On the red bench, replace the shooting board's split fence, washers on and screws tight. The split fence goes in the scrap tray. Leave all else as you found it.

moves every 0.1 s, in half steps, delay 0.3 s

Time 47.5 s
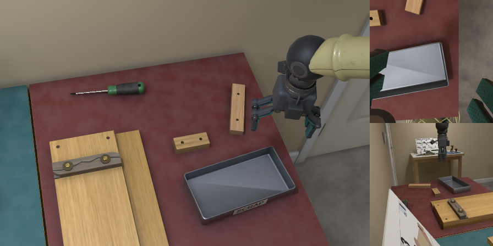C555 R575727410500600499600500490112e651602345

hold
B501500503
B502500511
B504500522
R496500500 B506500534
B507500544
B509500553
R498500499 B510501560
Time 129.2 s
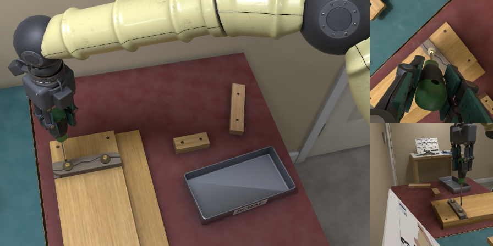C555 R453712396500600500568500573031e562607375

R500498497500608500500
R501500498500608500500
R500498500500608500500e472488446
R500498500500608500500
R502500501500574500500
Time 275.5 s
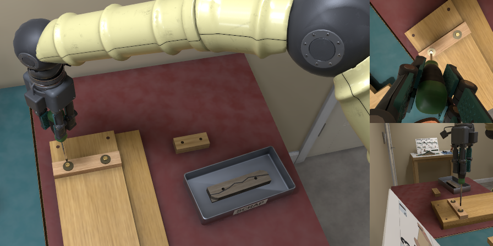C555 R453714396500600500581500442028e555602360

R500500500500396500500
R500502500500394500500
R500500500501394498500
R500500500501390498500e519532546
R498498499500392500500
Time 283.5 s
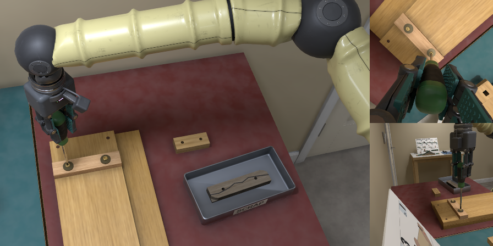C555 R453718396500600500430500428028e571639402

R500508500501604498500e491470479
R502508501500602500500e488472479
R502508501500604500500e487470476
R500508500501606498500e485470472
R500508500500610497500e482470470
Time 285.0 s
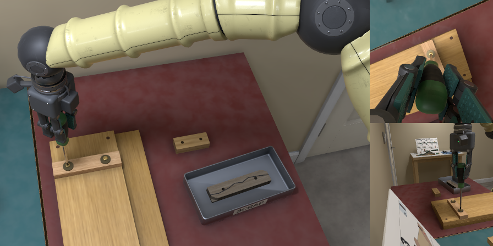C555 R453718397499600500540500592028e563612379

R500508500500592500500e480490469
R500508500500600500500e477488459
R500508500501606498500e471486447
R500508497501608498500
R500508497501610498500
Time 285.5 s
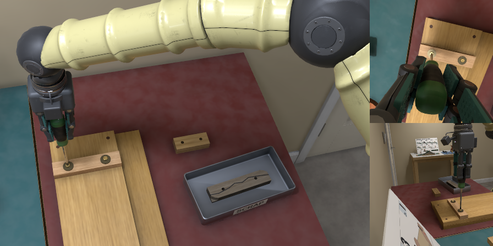C555 R453718396500600500598500520028e557606368

R500508500501610498500
R500508500501606498500e466498444
R500508500501600498500e472500453
R502506501501590498500e484502474
R501490498e505496503
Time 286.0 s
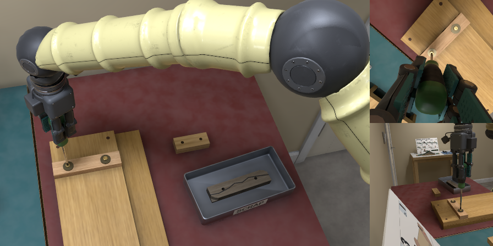C555 R453718396500600500567500426028e549602353

R501470498501494498500
R502468501498446499500
R503484500498416499500
R499498502500404500500e529508555
R499502502500400500500
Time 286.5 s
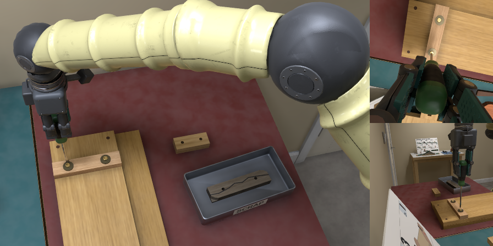C555 R453715396500600501525500403028e548601348

R500500500498400499500
R501498498498402499500e528516554
R501500498500404500500
R500500500500410500500e518512533
R500500500500410500500
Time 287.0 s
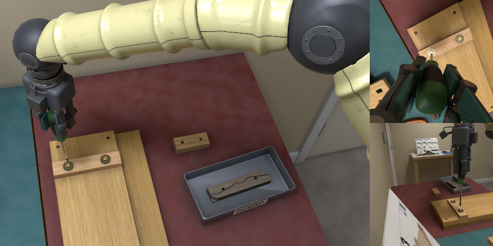C555 R453714397501600500589499454028e555603362

R500498500500406500500
R500498500500402500500
R500500500500400500500e521530547
R501500498500398500500
R502500501500400500500
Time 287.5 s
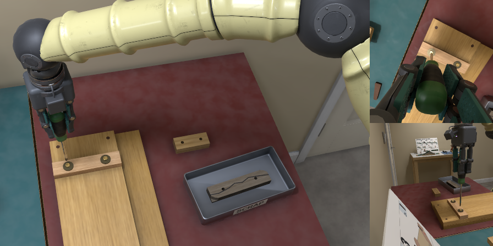C555 R453714397500600500587500550028e561607373

R500500500500400500500e515532540
R500500497500400500500
R500500500500424500500
R501500498500466500500
R498498499500492500500
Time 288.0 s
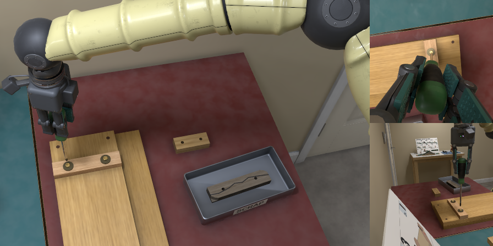C555 R453714397500600500517500599028e566615385

R498498499
hold
R501506498500500500500
R502516497500498500500
R501524498e499514509
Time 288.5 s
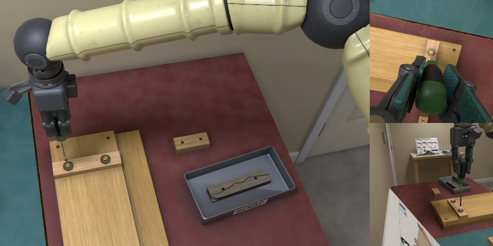C555 R453714397500600500482500598028e567618388

R502524501
R502518501500524500500
R501508498500568500500
R500508497501598498500e483472466
R498508496501608498500e479472460
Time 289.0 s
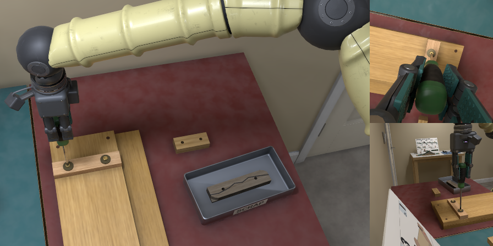C555 R453718397500600500481500598028e567620389

R498508499501610498500e475472455
R498508499500608500500e477472454
R500508500500608500500e474472450
R498508499501610498500e472472446
R498508499501610498500e468476445
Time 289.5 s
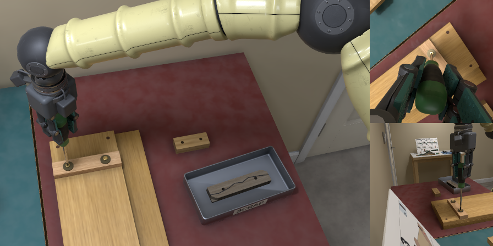C555 R453719396500600500570500572027e563613381

R498508499501610498500e467478442
R500508500501610498500e469482441
R500508500501610498500e467484440
R500508500501610498500
R500508500500610497500
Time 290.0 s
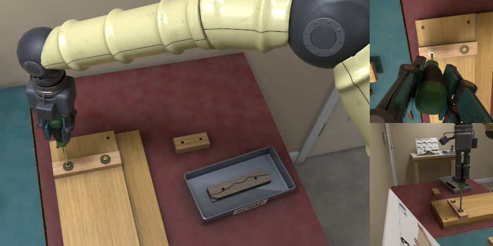C555 R453719396499600500599500487027e557606367

R501508498501604498500
R501508498501598498500e469500444
R501502498501582498500e484502471
R500484500500532497500e507496505
R502466501500478497500e523488523
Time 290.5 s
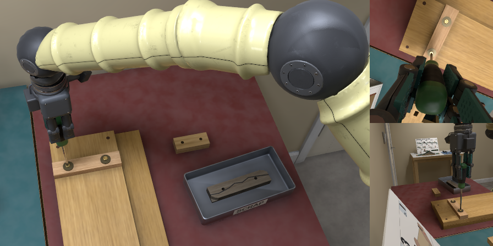C555 R453719396499600500531500405027e549602351

R502470501498436499500e529492538
R501490498500410500500e530502548
R500502500500400500500e528510554
R500502500498400499500
R500498500498402499500
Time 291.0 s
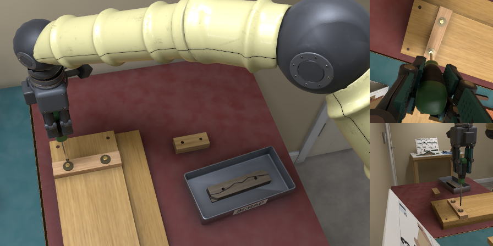C555 R453714396501600500530500405027e551600352

R501498498500402500500
R500498500500406500500
R500500500500412500500
R501500498500410500500
R501500498500404500500
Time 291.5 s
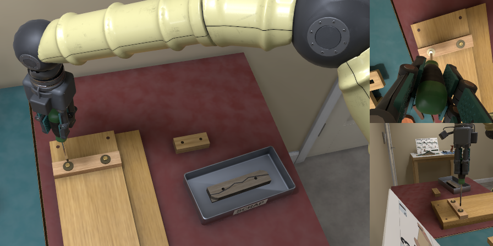C555 R453714396501600500596499471027e557604366

R500498500500400500500e522528548
R500500500500400500500
R500500500498402499500
R501500498498400499500e517532542
R500498500500398500500
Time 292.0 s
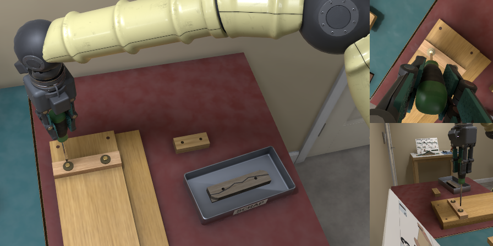C555 R453714396500600501576500565027e563609377

R500502500500402500500e514532535
R500500500500436500500
R500500500500476500500
R500498497
hold
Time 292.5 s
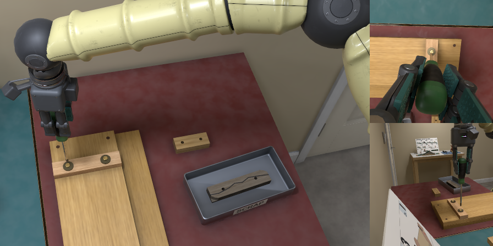C555 R454714396501600500494500600027e567618388

hold
R500510500502502501500
R500520500
R500524500500502500500
R500522500500504500500
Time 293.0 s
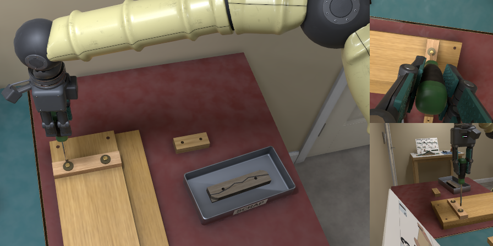C555 R453714396500600500489500599027e568619389

R500514500500532500500e495500497
R501508498500566500500e492486484
R500508497500584500500e487476471
R500508497500588500500e484474467
R500508497500588500500e483476466
